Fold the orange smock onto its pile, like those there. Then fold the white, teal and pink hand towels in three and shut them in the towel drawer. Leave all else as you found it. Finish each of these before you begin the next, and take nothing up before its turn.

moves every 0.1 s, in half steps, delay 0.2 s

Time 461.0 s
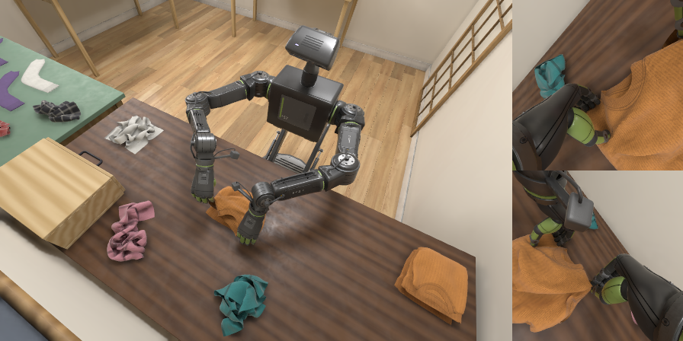C556 R468692349500600500492500400000t515541624i522551626m505542623r487547621l473549609e449663444 L505713327516596523553472580056t515489624i521418625m504418625r488418622l472416609e584655360

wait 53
L500498500t500494500i500505500m500505500r500505500l500504500
hold
L500500500r500505500
L501500498t500496500i500504500m500504500r500505500l500504500
L500500497t500496500i500504500m500504500r500505500
Lm500504500r500505500l500504500
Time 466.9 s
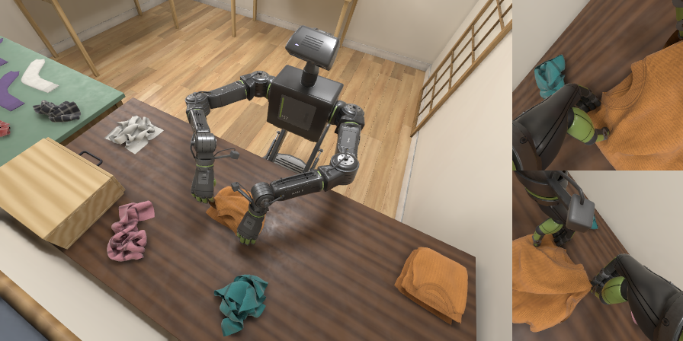C556 R468692349500600500492500400000t515541624i522551626m505542623r487547621l473549609e449663444 L505713327516596523553472580045t515483624i521423625m504423625r488423622l472420610e584655360

L500498500t500496500i500504500m500504500r500505500l500504500
L501498498t500496500m500504500r500505500l500504500
L501500498t500496500i500503500m500504500r500505500l500504500
L501500498t500496500i500503500m500504500r500505500l500504500
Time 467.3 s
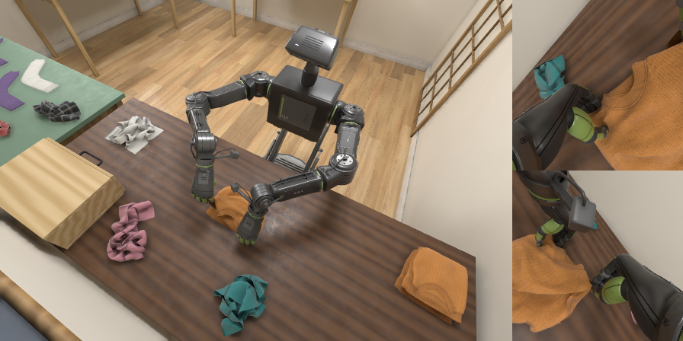C556 R468692349500600500492500400000t515541624i522551626m505542623r487547621l473549609e449663444 L505713326516596523553472580036t515479624i521428625m504428625r488430622l472425610e583656361

L500500500t500496500i500503500m500504500r500505500l500505500
L500498500t500496500i500503501m500504501r500505500l500505500
L500498500t500496500i500503501m500504501r500505500l501506500
Lt500495500i500504500m500505500r500505500l501506500
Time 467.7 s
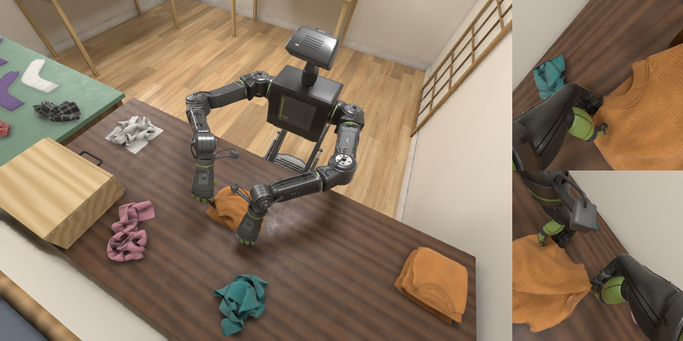C556 R468692349500600500492500400000t515541624i522551626m505542623r487547621l473549609e449663444 L504713326516596523553472580029t515475624i521431625m504432625r488435622l472430610e583656361

Lt500495500i500506500m500506500r500505500l500506500
Lt500495500i500506500m500506500r500505500l500506500
Lt500495500i500505500m500506500r500505500l500506500
Lt500495500i500506500m500506500r500505500l500506500
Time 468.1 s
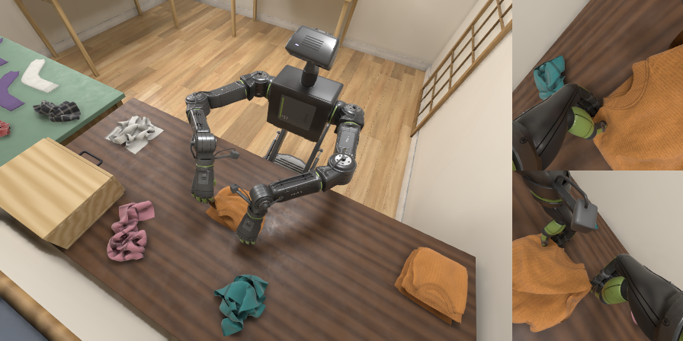C556 R468692349500600500492500400000t515541624i522551626m505542623r487547621l473549609e449663444 L504713325516596523553472580017t515469625i521437626m504439626r488442622l472438610e582656361

Lt500495500i500506500m500506500r500505500l500506500
Lt500495500i500506500m500506500r500506500l500506500
Lt500494499i500507499m500506499r500506500l500506500
Lt500494499i500507499m500507499r500506500l500506499
